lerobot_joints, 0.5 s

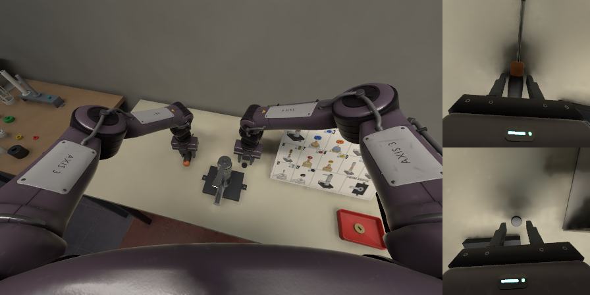R joints 85 12 -128 68 -51 10 -16, 534 -111 43, 0 0 -100, -24 -97 0, 43. L joints 76 9 -125 44 -54 15 -51, 585 160 13, -1 0 -100, -7 -100 0, 44. Torso joints 855. Base. Head 0 55. Camera 129 0 735, 57 0 -82, 0 -100 0
{"right_j1.pos": 85.4, "right_j2.pos": 12.5, "right_j3.pos": -128.3, "right_j4.pos": 67.6, "right_j5.pos": -51.4, "right_j6.pos": 9.6, "right_j7.pos": -16.0, "right_grip.pos": 39, "left_j1.pos": 76.4, "left_j2.pos": 9.3, "left_j3.pos": -124.7, "left_j4.pos": 43.6, "left_j5.pos": -53.8, "left_j6.pos": 15.3, "left_j7.pos": -50.7, "left_grip.pos": 40, "t1.pos": 855.1, "forward.pos": 0.0, "left.pos": 0.0, "turn_left.pos": 0.0, "pan.pos": -0.1, "tilt.pos": 55.0}

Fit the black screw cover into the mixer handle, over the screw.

{"right_j1.pos": 83.0, "right_j2.pos": 11.3, "right_j3.pos": -128.7, "right_j4.pos": 64.8, "right_j5.pos": -50.1, "right_j6.pos": 9.4, "right_j7.pos": -16.7, "right_grip.pos": 39, "left_j1.pos": 76.8, "left_j2.pos": 9.7, "left_j3.pos": -124.6, "left_j4.pos": 44.5, "left_j5.pos": -53.8, "left_j6.pos": 14.9, "left_j7.pos": -50.4, "left_grip.pos": 44, "t1.pos": 855.2, "forward.pos": 0.0, "left.pos": 0.1, "turn_left.pos": 0.0, "pan.pos": -0.1, "tilt.pos": 55.0}
